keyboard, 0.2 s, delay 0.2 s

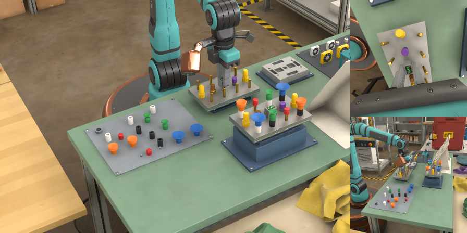R 92 998 1509, 0 100 0, 48 0 -88, 19. Camera 1068, -4 60 80, 100 6 0

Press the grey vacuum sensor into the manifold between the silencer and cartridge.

> f2 s1 x10
